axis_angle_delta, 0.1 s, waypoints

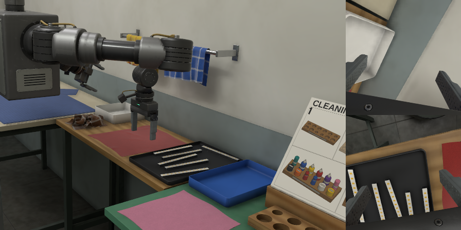R 392 -301 131, 0 0 -100, 0 100 0, 110. L 553 346 198, 86 10 -50, 46 23 85, 110. Base. Camera -409 -1453 598, 61 75 -27, 78 -62 5

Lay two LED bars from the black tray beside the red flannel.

right position: 1.6 -1.2 -1.0; gripper: 10.0
left position: 0.1 0.1 -0.1; rotation: -0.80 0.58 -0.12 0.5
base: 0.0 0.0 0.0
